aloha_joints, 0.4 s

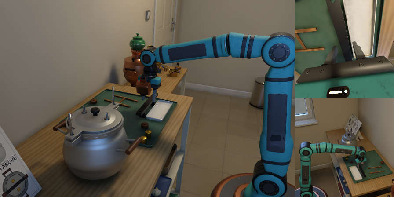R joints 11 5 101 0 73 -96, 688 -127 71, 0 0 -100, -100 9 0, 48. Camera 414 994 601, 22 -88 -42, -97 -26 4
[0.200, 0.088, 1.768, 0.002, 1.282, -1.682, 0.44]

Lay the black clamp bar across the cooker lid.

[0.201, 0.094, 1.794, 0.002, 1.250, -1.683, 0.44]
